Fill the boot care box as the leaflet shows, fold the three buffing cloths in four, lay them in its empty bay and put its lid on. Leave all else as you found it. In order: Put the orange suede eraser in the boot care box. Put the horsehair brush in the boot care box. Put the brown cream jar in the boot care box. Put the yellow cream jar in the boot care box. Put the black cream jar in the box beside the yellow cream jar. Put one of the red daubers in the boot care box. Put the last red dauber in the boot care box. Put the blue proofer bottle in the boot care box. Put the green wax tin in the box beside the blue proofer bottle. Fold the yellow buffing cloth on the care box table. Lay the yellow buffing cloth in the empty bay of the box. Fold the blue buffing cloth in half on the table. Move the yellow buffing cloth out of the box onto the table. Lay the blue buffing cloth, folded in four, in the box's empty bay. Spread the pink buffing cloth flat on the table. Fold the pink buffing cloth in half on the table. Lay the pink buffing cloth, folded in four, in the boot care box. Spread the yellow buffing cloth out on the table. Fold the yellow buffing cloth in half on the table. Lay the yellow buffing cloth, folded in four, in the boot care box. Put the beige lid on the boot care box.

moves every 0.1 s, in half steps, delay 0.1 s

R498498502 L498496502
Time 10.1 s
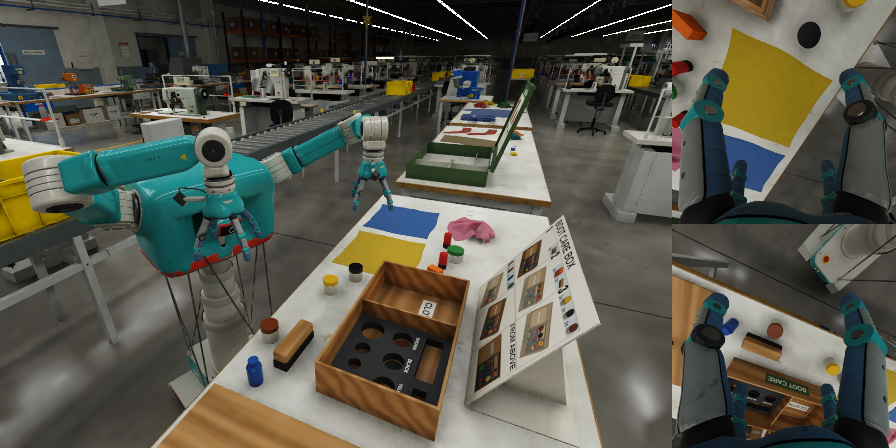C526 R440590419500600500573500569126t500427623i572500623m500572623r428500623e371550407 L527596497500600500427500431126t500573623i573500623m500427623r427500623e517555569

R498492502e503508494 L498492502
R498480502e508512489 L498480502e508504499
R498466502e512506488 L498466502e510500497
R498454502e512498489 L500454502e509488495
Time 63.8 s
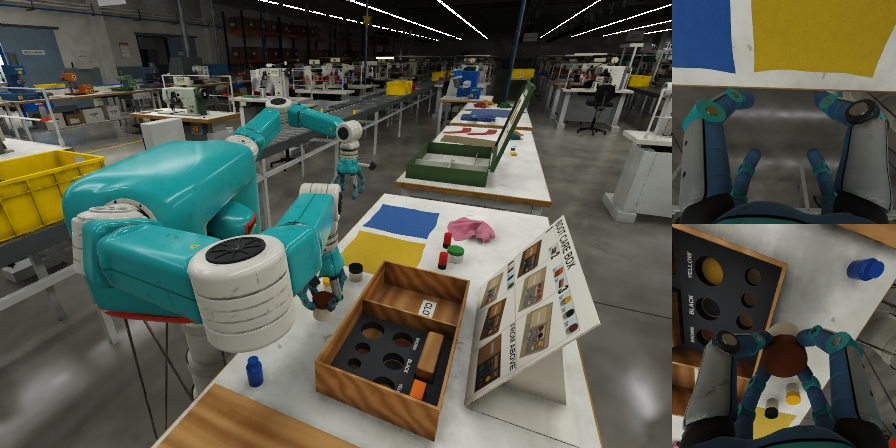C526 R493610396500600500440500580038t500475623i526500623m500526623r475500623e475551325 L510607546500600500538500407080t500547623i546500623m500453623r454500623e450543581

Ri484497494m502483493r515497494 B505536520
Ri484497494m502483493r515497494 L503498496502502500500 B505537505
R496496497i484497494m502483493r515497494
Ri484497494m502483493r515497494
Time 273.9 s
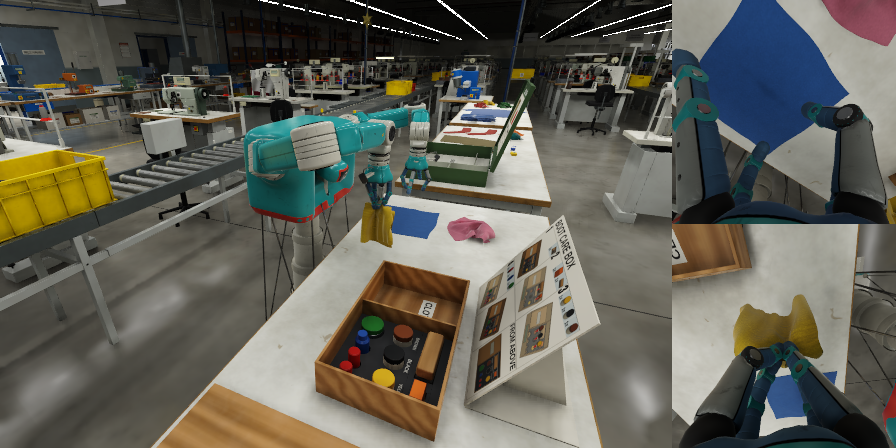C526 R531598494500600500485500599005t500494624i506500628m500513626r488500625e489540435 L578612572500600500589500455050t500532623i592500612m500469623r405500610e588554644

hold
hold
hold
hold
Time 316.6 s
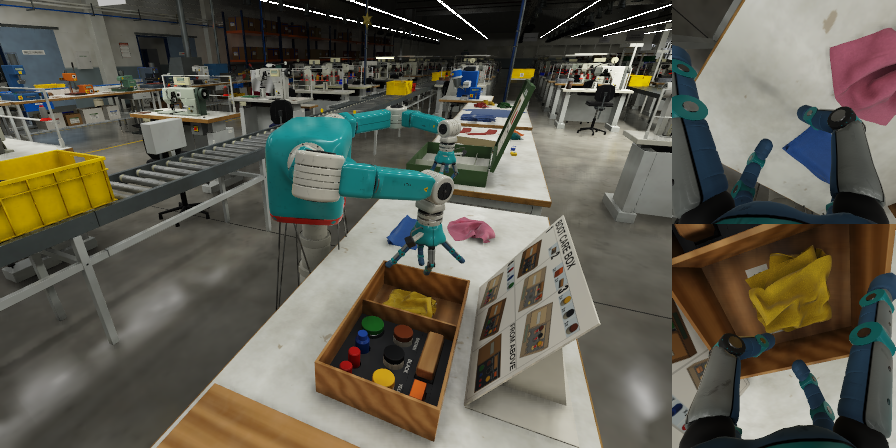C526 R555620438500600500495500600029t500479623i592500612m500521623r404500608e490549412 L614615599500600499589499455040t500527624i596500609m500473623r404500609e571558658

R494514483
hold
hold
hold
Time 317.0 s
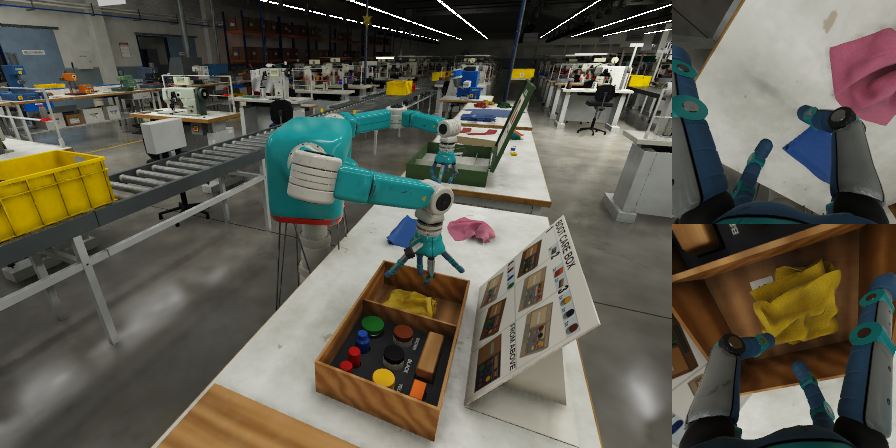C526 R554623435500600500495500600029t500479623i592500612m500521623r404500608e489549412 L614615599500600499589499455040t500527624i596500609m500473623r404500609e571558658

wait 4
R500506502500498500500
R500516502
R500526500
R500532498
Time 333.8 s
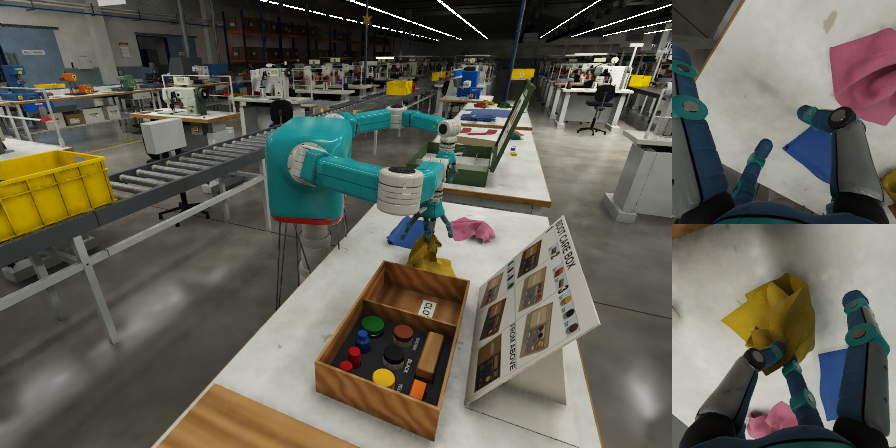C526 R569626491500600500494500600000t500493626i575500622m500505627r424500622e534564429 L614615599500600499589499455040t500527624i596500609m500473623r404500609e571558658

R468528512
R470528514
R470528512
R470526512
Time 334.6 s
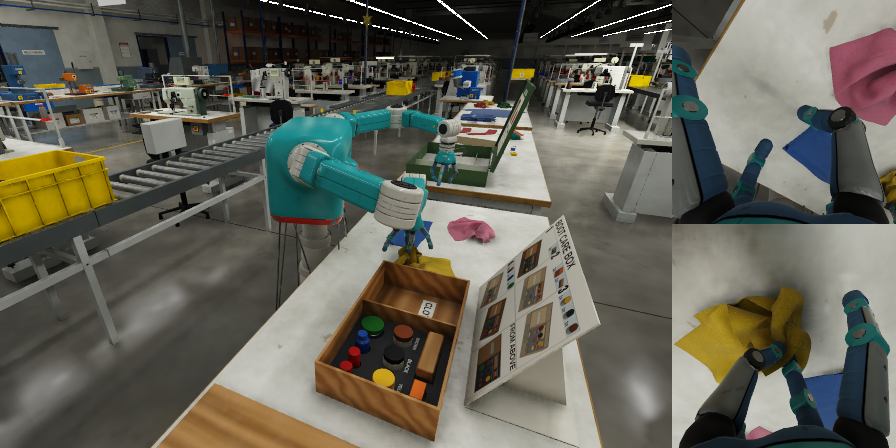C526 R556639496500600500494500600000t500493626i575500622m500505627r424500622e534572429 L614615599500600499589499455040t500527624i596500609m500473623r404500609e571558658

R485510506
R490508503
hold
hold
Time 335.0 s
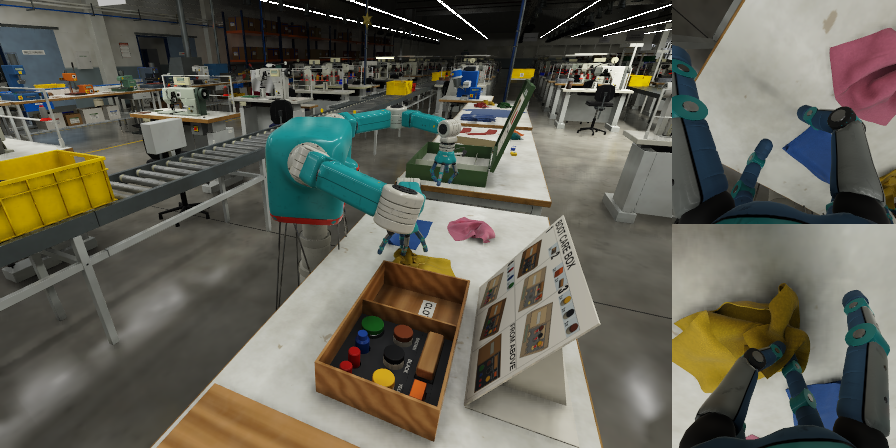C526 R554642497500600500494500600000t500493626i575500622m500505627r424500622e534574430 L614615599500600499589499455040t500527624i596500609m500473623r404500609e571558658

hold
Rt500510494i502500499m500485493r498500499
Rt500498497i510500495m500500498r490500495
Rt500485498i517500490m500516499r484500490
Rt500482499i514500491m500518496r485500490
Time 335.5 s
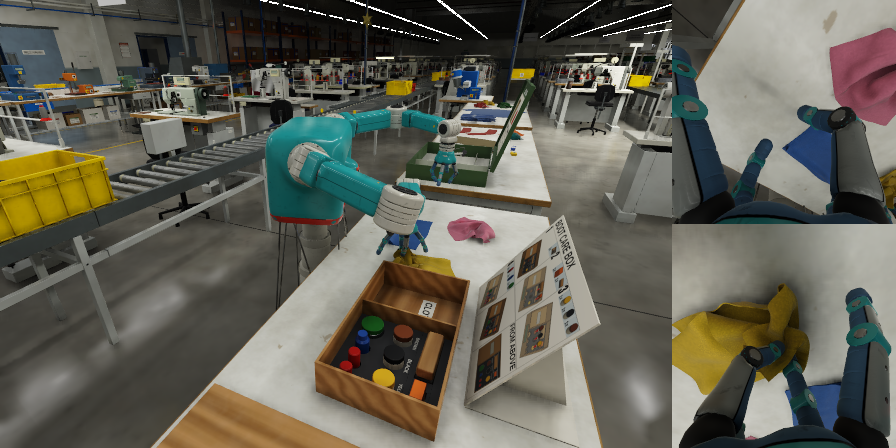C526 R554642497500600500494500600003t500489624i584500618m500505626r417500618e534574430 L614615599500600499589499455040t500527624i596500609m500473623r404500609e571558658

Rt500483499i510500493m500524497r489500492
Rt500491499i507500494m500515498r493500495
Rt500497499r495500496
hold
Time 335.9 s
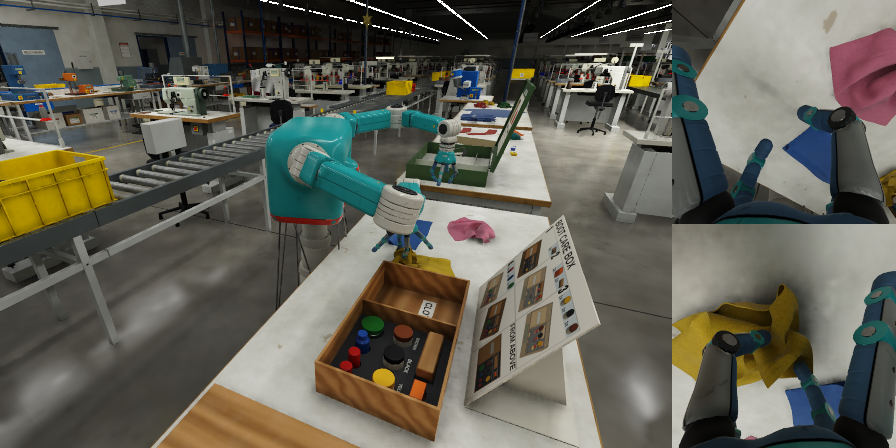C526 R554642497500600500494500600039t500473623i594500611m500526623r404500609e534574430 L614615599500600499589499455040t500527624i596500609m500473623r404500609e571558658

Ri503500497
Ri502500498r498500498
Rr498500498
Rr497500497
hold
Ri502500498r498500498
R498496502t500494500m500506500
R498494502
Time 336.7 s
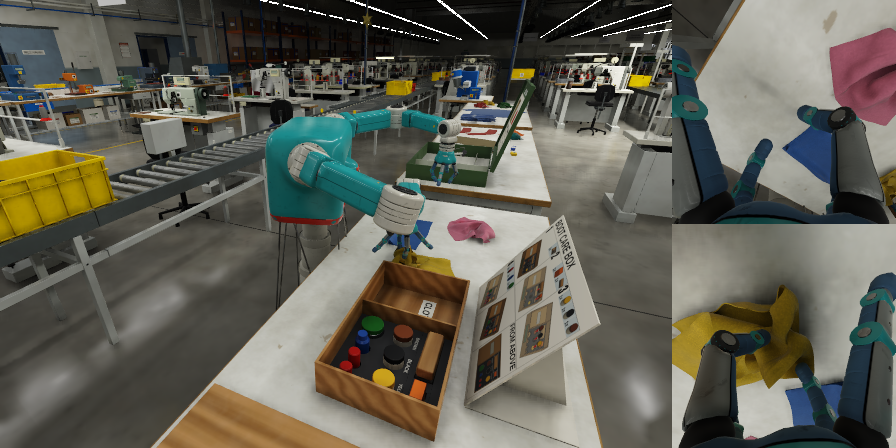C526 R554642497500600500494500600040t500473623i592500612m500527623r406500611e534574430 L614615599500600499589499455040t500527624i596500609m500473623r404500609e571558658

Ri504500496
R498496500r498500498
R498492500e500490498
R498484500
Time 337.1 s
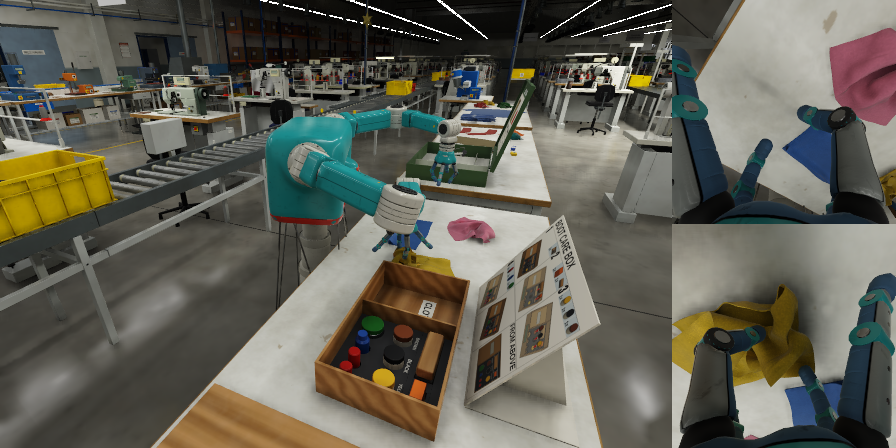C526 R554641498500600500494500600052t500467623i592500612m500532623r407500611e534573430 L614615599500600499589499455040t500527624i596500609m500473623r404500609e571558658

R498474500r498500498
R500462502
R499456504r498500498
R501456506r498500498
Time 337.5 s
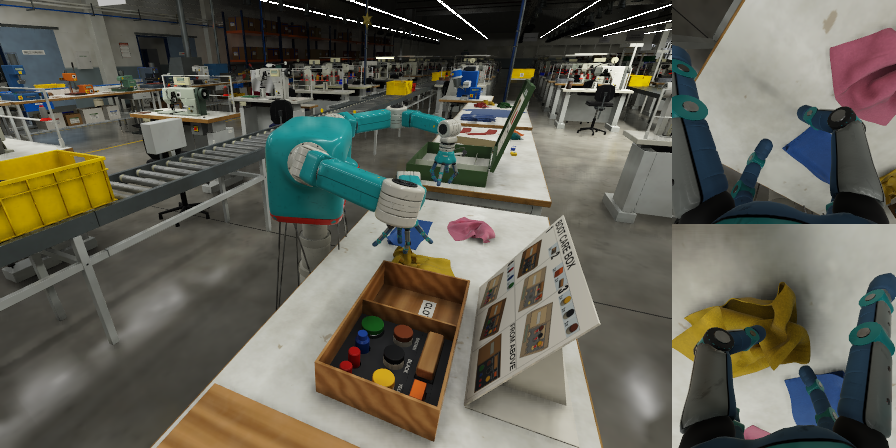C526 R554635498500600500494500600052t500467623i592500612m500533623r408500612e534570430 L614615599500600499589499455040t500527624i596500609m500473623r404500609e571558658

R502456514500504500500r498500498
R506456527500512500500r498500498
R509460536502516500500
R511464538502516500500
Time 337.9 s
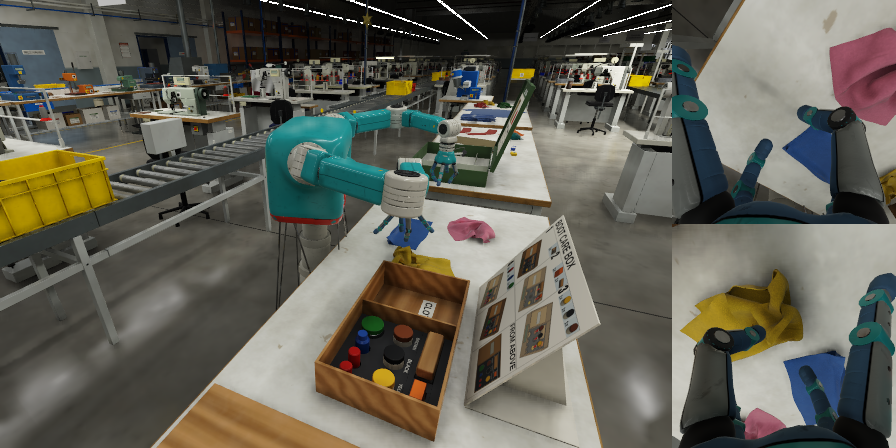C526 R555626502500600500500500600052t500467623i592500612m500533623r410500614e537565432 L614615599500600499589499455040t500527624i596500609m500473623r404500609e571558658

R508472531500512498500r496500497
R505480523500508498500
R502488512500506500500
R499494506r497500497
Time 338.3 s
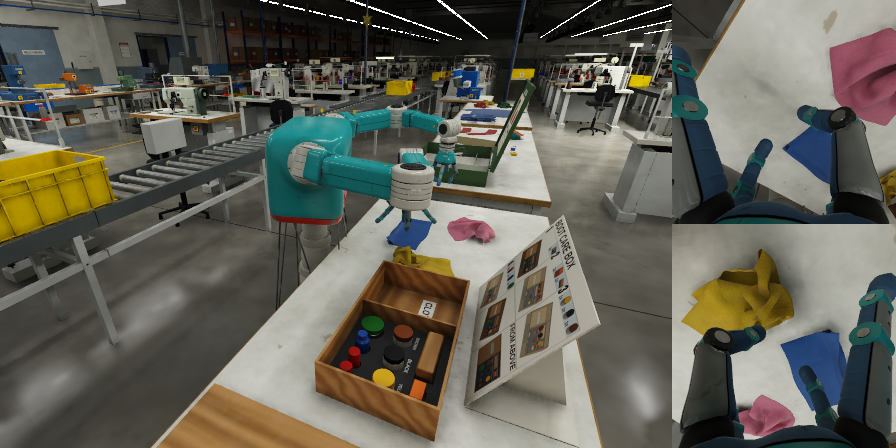C526 R557621508500600500508500600052t500467623i592500612m500533623r407500612e542563437 L614615599500600499589499455040t500527624i596500609m500473623r404500609e571558658

Rr497500497
Rr497500497
Rr498500498
R499498504
R502498512500502500500
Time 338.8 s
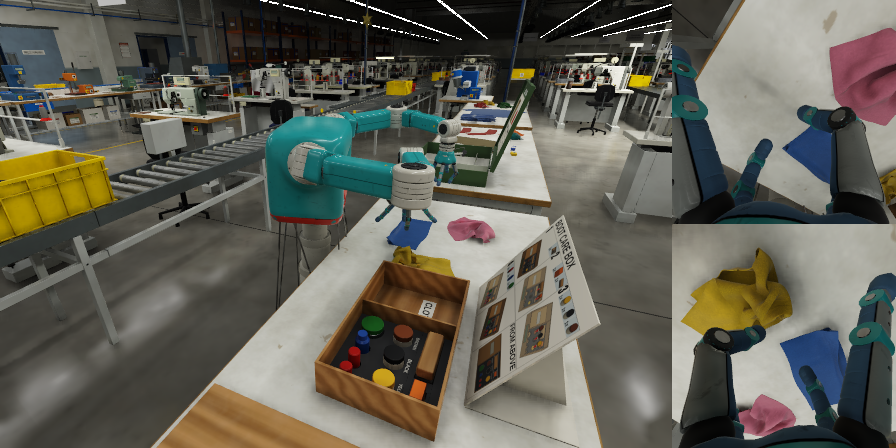C526 R557621508500600500509500600052t500467623i592500612m500533623r407500612e542563438 L614615599500600499589499455040t500527624i596500609m500473623r404500609e571558658

R507500523500506500500r498500498
R511502536500510500500r496500496
R517502551500514500500
R521502566500516500500
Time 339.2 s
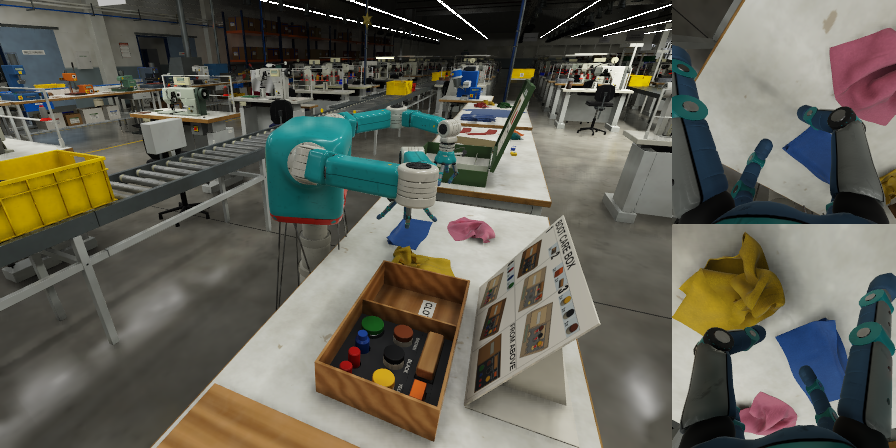C526 R560622516500600500516500599052t500467623i592500612m500533623r408500612e548565445 L614615599500600499589499455040t500527624i596500609m500473623r404500609e571558658

R524504576500518500500
R527506580500522500500
R527506582500522500500
R527506582502522500500
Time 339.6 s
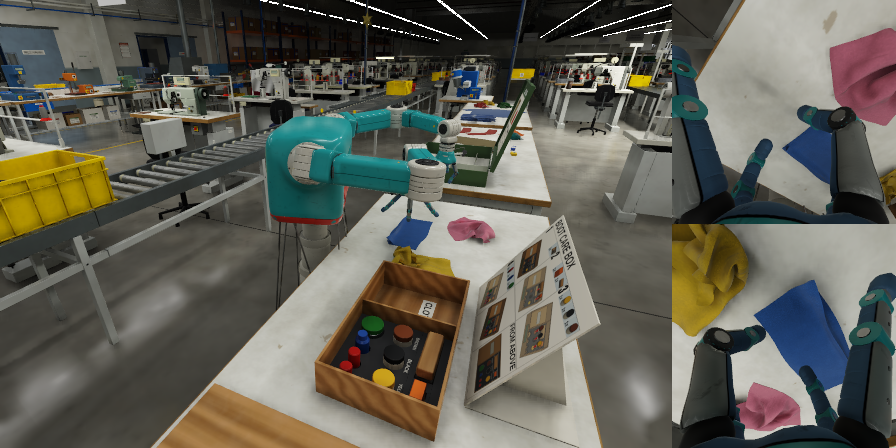C526 R566624533500600500531501595052t500467623i592500612m500533623r408500612e556567462 L614615599500600499589499455040t500527624i596500609m500473623r404500609e571558658

R524510574502520498500e520506571
R520520561500516498500e514510560
R514530546500512500500e509518552
R508538533500508500500
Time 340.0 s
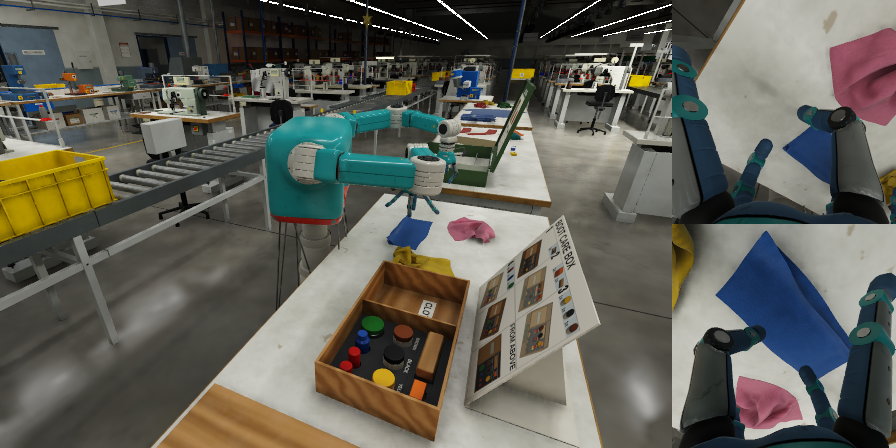C526 R571628547500600500542500591052t500467623i592500612m500533623r408500612e560569476 L614615599500600499589499455040t500527624i596500609m500473623r404500609e571558658

R505542523
R504542517502502498500
R503536510502502500500
R501524506500502500500
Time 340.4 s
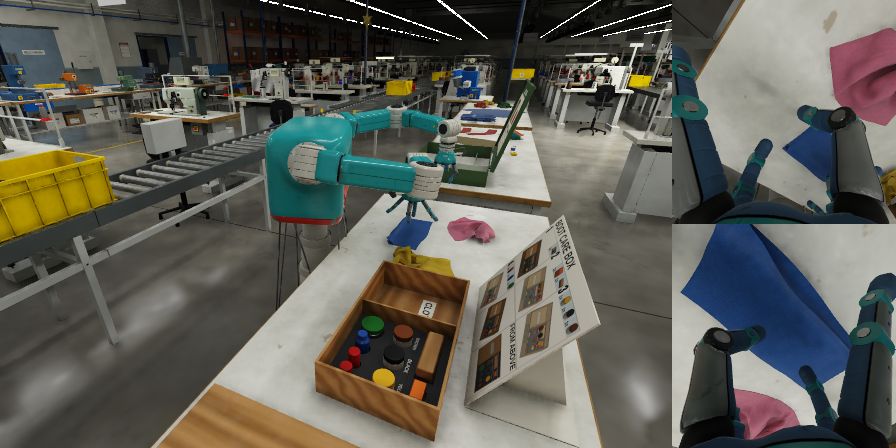C526 R572637551500600500544500590052t500467623i592500612m500533623r408500612e560574480 L614615599500600499589499455040t500527624i596500609m500473623r404500609e571558658

R499512504
R498504502
hold
hold
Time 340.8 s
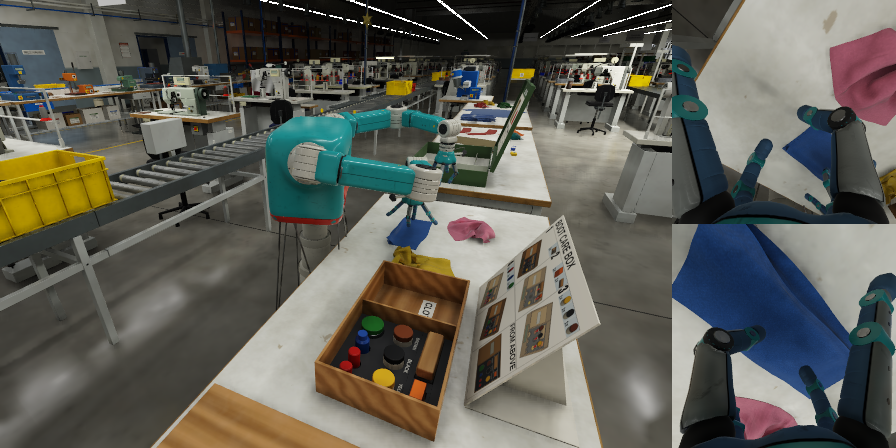C526 R573640551500600500545500589052t500467623i592500612m500533623r408500612e560576481 L614615599500600499589499455040t500527624i596500609m500473623r404500609e571558658

hold
R498506502t500498500m500502500
R498516502
R498524502
R498526502500502500500
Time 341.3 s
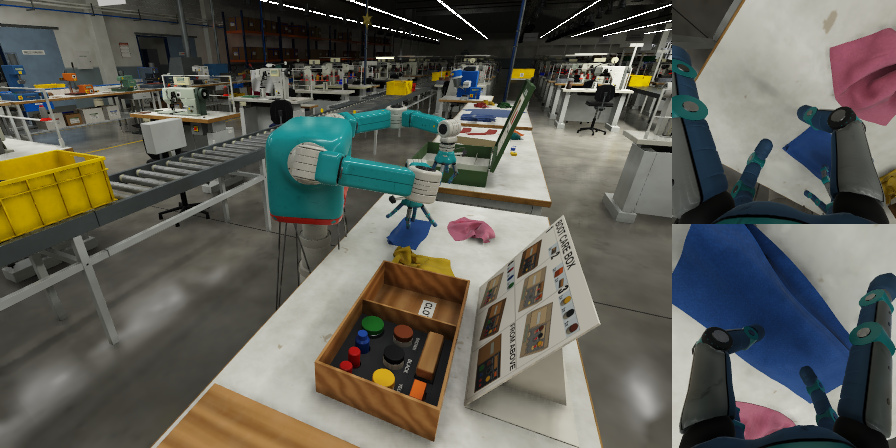C526 R573642551500600500545500589055t500466623i592500612m500534623r408500612e560577481 L614615599500600499589499455040t500527624i596500609m500473623r404500609e571558658

R498522502
R496516501
R498512500
R498508500
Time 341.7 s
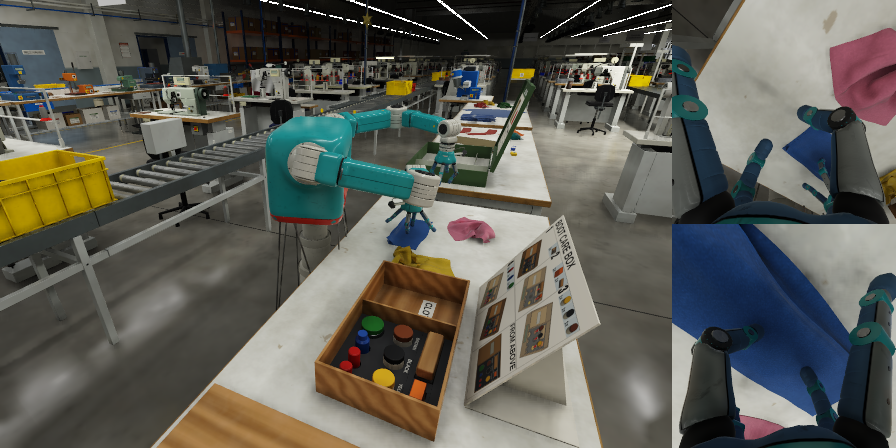C526 R572648552500600500546500589056t500465623i592500612m500534623r408500612e559581482 L614615599500600499589499455040t500527624i596500609m500473623r404500609e571558658

R498508500
R498508500
hold
hold
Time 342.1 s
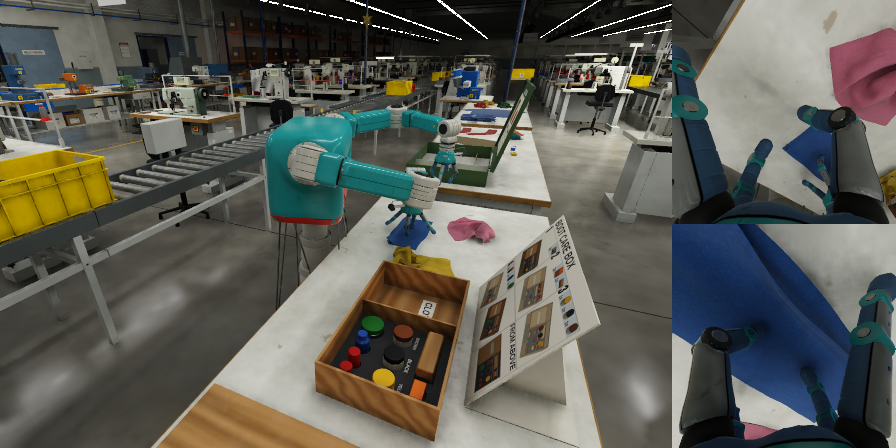C526 R572649552500600500546500589056t500465623i592500612m500534623r408500612e559582482 L614615599500600499589499455040t500527624i596500609m500473623r404500609e571558658

Rt500504500m500496500
Rt500505500m500495500
Rt500505500m500495500
Rt500505500m500495500
Rt500505500m500495500
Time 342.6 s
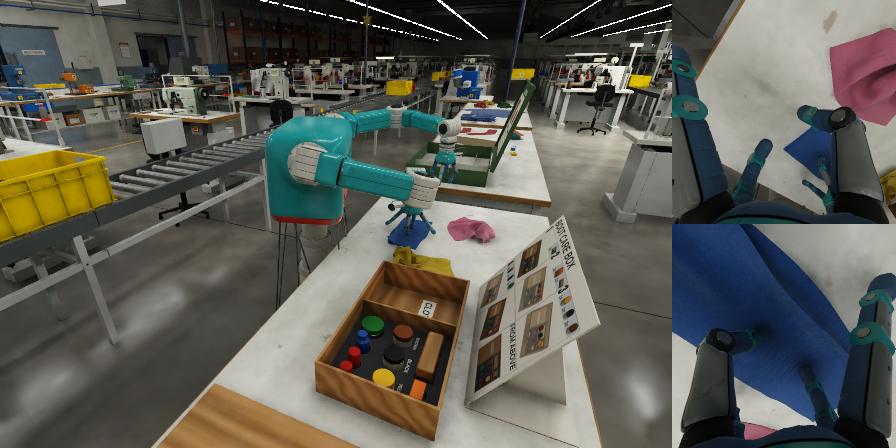C526 R572649552500600500546500589048t500470623i592500612m500531623r408500612e559582482 L614615599500600499589499455040t500527624i596500609m500473623r404500609e571558658

Rt500505500m500495500
Rt500505500m500495500
Rt500505500m500495500
Rt500505500m500495500
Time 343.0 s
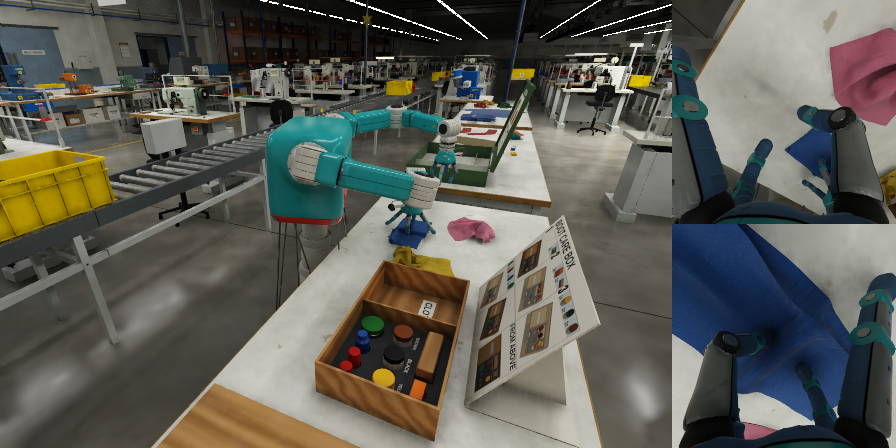C526 R572649551500600500546500589036t500476623i592500612m500525623r408500612e559582482 L614615599500600499589499455040t500527624i596500609m500473623r404500609e571558658

Rt500505500m500495500
Rt500505500m500495500
Rt500505500m500495500
Rt500505500m500495500
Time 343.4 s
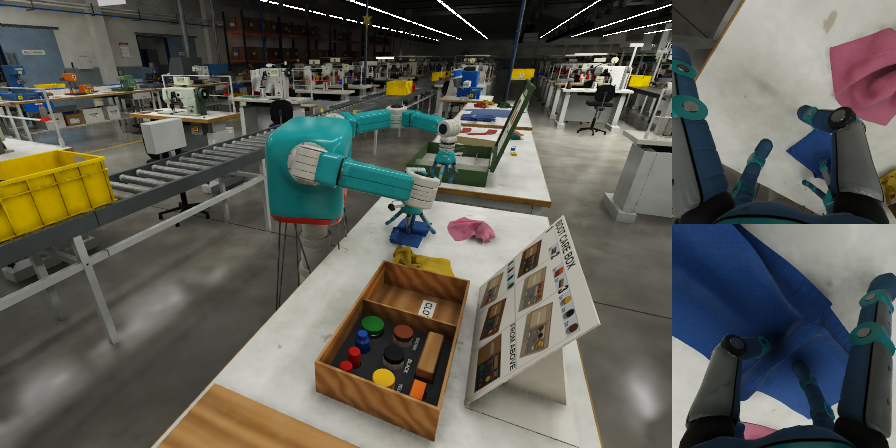C526 R572649551500600500546500589025t500482623i592500612m500520623r408500612e559582482 L614615599500600499589499455040t500527624i596500609m500473623r404500609e571558658

Rt500505500m500494500
Rt500505500m500494500
Rt500505500m500494500
Rt500506500m500494500
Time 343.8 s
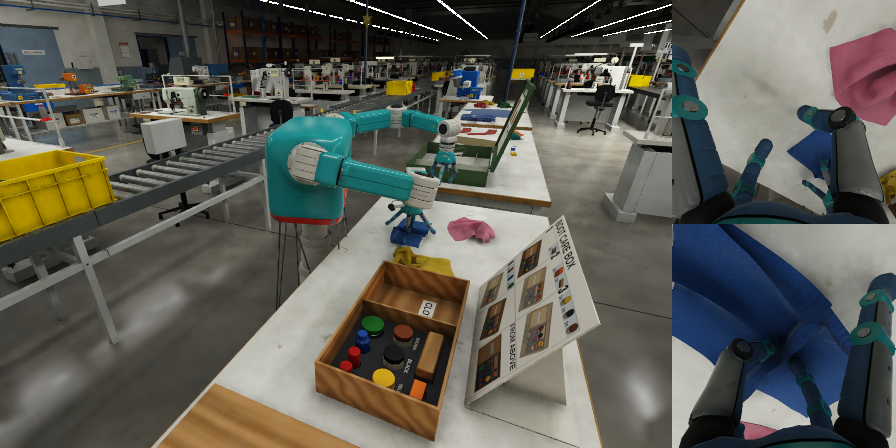C526 R572649552500600500546500589015t500487624i592500612m500515624r408500612e559582482 L614615599500600499589499455040t500527624i596500609m500473623r404500609e571558658

Rt500506499m500494499
Rt500507499m500493499
R500500502t500506499m500493499
Rt500506500
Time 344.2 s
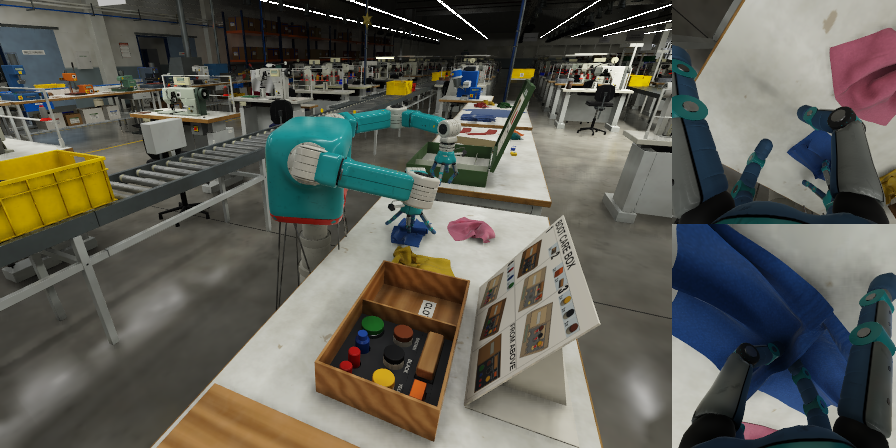C526 R572649551500600500546500589003t500492624i592500612m500509624r408500612e559582482 L614615599500600499589499455040t500527624i596500609m500473623r404500609e571558658

Rt500501499m500494499
Rm500492501
Rm500491501
Rt500506498m500492498
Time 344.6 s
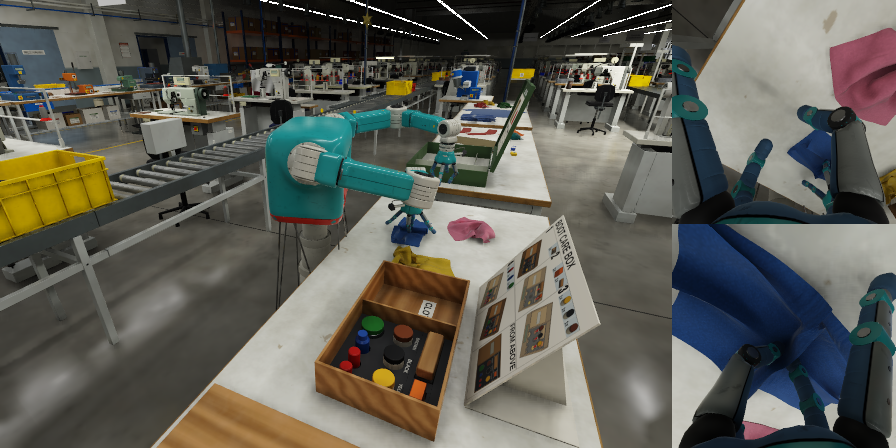C526 R573649552500600500546500589001t500491624i592500612m500505626r408500612e559582482 L614615599500600499589499455040t500527624i596500609m500473623r404500609e571558658

Rt500512495i502500498m500489491r498500498
Rt500517492i499500501m500484485r501500501
Rt500516491i496500503m500481484r503500503
Ri496500503m500479485r504500503
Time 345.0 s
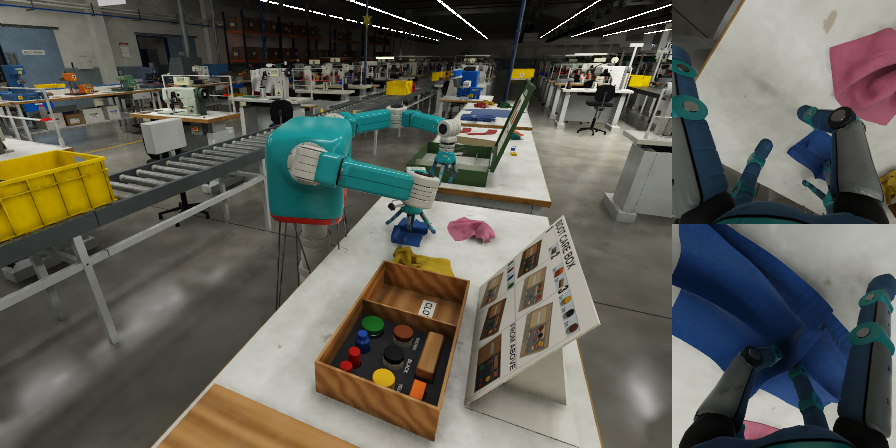C526 R572649552500600500546500589000t500496623i591500614m500509626r410500614e559582482 L614615599500600499589499455040t500527624i596500609m500473623r404500609e571558658

Ri496500503r504500503
Ri495500503r504500503
hold
Ri497500502
Ri496500502
